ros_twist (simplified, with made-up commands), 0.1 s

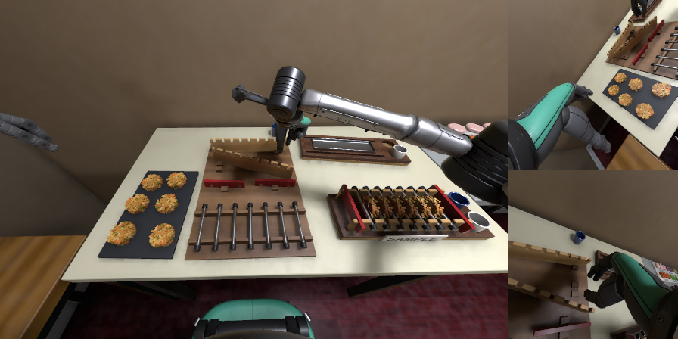R 528 -101 104, 1 -1 -100, 89 -45 1, 24, tips 15 27 124, 23 66 126, 6 66 125, -10 40 66, -21 39 59. L 346 394 220, 0 0 -100, -90 43 0, 96, tips 15 12 123, 21 -106 124, 4 -106 125, -13 -107 122, -28 -104 102. Base. Camera 143 -3 423, 67 -2 -74, -3 -100 0

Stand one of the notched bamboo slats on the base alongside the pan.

right_twist: {linear: {x: -0.021, y: 0.223, z: -0.011}, angular: {x: -0.07, y: 0.02, z: 0.29}}
right_gripper: {position: 0.024}
right_thumb: {thumb_x: 0.000, thumb_y: 0.000, thumb_z: 0.000}
right_index: {index_x: 0.000, index_y: 0.000, index_z: 0.000}
right_middle: {middle_x: 0.000, middle_y: 0.000, middle_z: 0.000}
right_ring: {ring_x: 0.000, ring_y: 0.000, ring_z: 0.000}
right_little: {little_x: 0.000, little_y: 0.000, little_z: 0.000}
left_twist: {linear: {x: 0.000, y: 0.000, z: 0.000}, angular: {x: 0.00, y: 0.00, z: 0.00}}
left_gripper: {position: 0.096}
left_thumb: {thumb_x: 0.000, thumb_y: 0.000, thumb_z: 0.000}
left_index: {index_x: 0.000, index_y: 0.000, index_z: 0.000}
left_middle: {middle_x: 0.000, middle_y: 0.000, middle_z: 0.000}
left_ring: {ring_x: 0.000, ring_y: 0.000, ring_z: 0.000}
left_little: {little_x: 0.000, little_y: 0.000, little_z: 0.000}
cmd_vel: {linear: {x: 0.000, y: 0.000}, angular: {z: 0.00}}
